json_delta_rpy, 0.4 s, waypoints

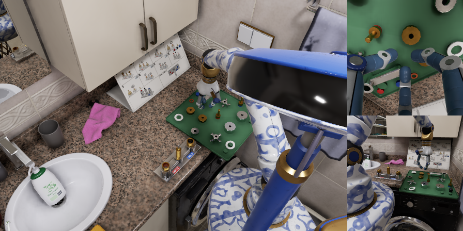R 544 57 92, -1 0 -100, 48 87 -1, 22, tips 0 -21 146, 16 9 146, -16 9 146. Base. Camera -261 428 1071, 61 -17 -77, -26 -97 1

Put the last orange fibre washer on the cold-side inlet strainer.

{"arm": {"position": {"x": 102.2, "y": 28.9, "z": -21.8}, "rotation": {"roll": 0.3, "pitch": -0.3, "yaw": -26.6}, "grip": 0.18, "thumb": {"thumb_x": 0.0, "thumb_y": 0.7, "thumb_z": 0.0}, "index": {"index_x": 2.8, "index_y": 1.3, "index_z": 1.1}, "middle": {"middle_x": -2.8, "middle_y": 1.3, "middle_z": 1.1}}}
